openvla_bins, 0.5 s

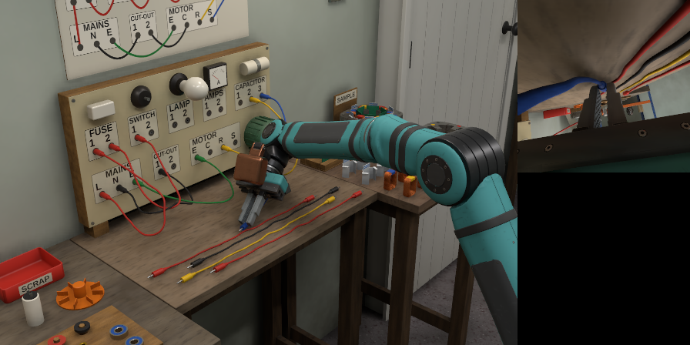R -28 109 1468, -37 85 -38, 87 18 -46, 10. Base. Camera 723, -3 -91 -41

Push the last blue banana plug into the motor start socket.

139 107 106 146 175 148 0 128 128 128
